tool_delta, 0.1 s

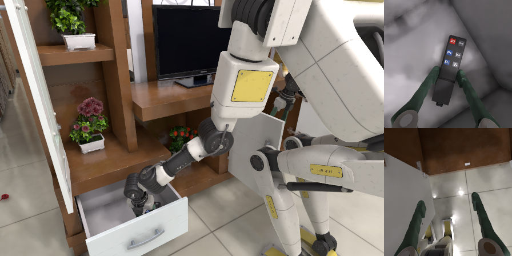R 433 510 1116, -14 97 22, 85 0 53, 124. L -199 807 769, 5 95 31, 99 0 -16, 48. Camera 980, 0 43 90, 100 0 0

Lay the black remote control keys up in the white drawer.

R500500501 L499501502500500500491
